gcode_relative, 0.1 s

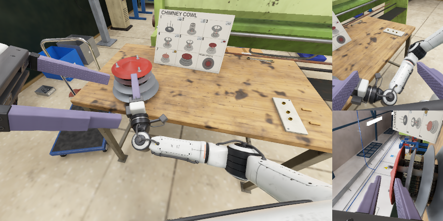R 612 59 138, 96 8 27, 27 3 -96, 30. L 348 79 298, 21 -83 -52, -95 -29 8, 128. Base. Camera 147 -10 476, 64 -8 -76, -13 -99 0

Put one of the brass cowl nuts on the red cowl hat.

T1 G91 G1 X-9.0 Y-2.4 Z6.7 A0.0 B0.3 C-0.2 S29.7
